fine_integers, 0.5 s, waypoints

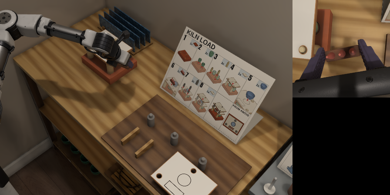R 767 -225 161, 51 -2 -86, -5 -100 -1, 61. Base. Camera -99 -782 1154, 57 30 -77, 45 -89 -1
76677,-22524,16098,30217,-721,8369,6146,0,0,0

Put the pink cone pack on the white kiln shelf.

79950,-11316,18130,29279,-4330,8140,5837,-8,-1,0
